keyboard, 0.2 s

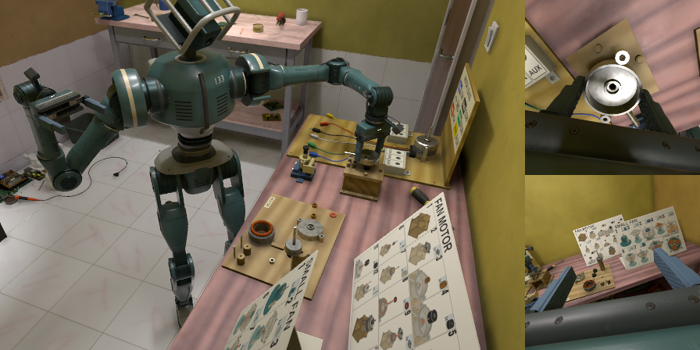R -427 424 826, 85 7 -53, -53 2 -85, 110. L 376 666 1086, 0 100 -1, -89 0 -45, 75. Base. Camera 804, 2 57 82, 100 -3 0

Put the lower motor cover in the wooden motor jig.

L> f2 s1 x3
